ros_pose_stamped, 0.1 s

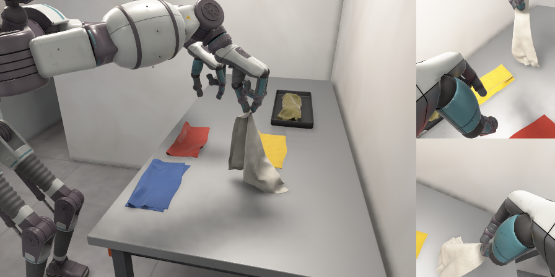R 938 -124 1108, 5 -1 -100, 97 -23 5, 0, tips 18 50 151, 25 66 153, 9 56 79. L 776 87 1065, 0 0 -100, -99 12 0, 29, tips 22 -24 153, 22 -92 155, 9 -54 92. Base. Camera 1038 -982 1435, -22 87 -44, 97 24 0
right_pose: {position: {x: 0.9384, y: -0.1243, z: 1.1084}, orientation: {x: 0.782, y: 0.622, z: 0.016, w: 0.020}}
right_gripper: {position: 0.0000}
right_thumb: {thumb_x: 0.0184, thumb_y: 0.0499, thumb_z: 0.1514}
right_index: {index_x: 0.0253, index_y: 0.0656, index_z: 0.1532}
right_middle: {middle_x: 0.0091, middle_y: 0.0556, middle_z: 0.0786}
left_pose: {position: {x: 0.7755, y: 0.0870, z: 1.0651}, orientation: {x: 0.663, y: -0.749, z: 0.003, w: 0.001}}
left_gripper: {position: 0.0286}
left_thumb: {thumb_x: 0.0215, thumb_y: -0.0240, thumb_z: 0.1533}
left_index: {index_x: 0.0218, index_y: -0.0917, index_z: 0.1550}
left_middle: {middle_x: 0.0089, middle_y: -0.0544, middle_z: 0.0925}
base: {forward: 0.0000, left: 0.0000, turn_left: 0.000}

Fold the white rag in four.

right_pose: {position: {x: 0.9377, y: -0.1284, z: 1.1084}, orientation: {x: 0.783, y: 0.622, z: 0.016, w: 0.020}}
right_thumb: {thumb_x: 0.0235, thumb_y: 0.0686, thumb_z: 0.1444}
right_index: {index_x: 0.0279, index_y: 0.0483, index_z: 0.1453}
right_middle: {middle_x: 0.0091, middle_y: 0.0561, middle_z: 0.0792}
left_pose: {position: {x: 0.7756, y: 0.0871, z: 1.0650}, orientation: {x: 0.663, y: -0.749, z: 0.003, w: 0.001}}
left_gripper: {position: 0.0287}
left_thumb: {thumb_x: 0.0216, thumb_y: -0.0237, thumb_z: 0.1533}
left_index: {index_x: 0.0217, index_y: -0.0918, index_z: 0.1550}
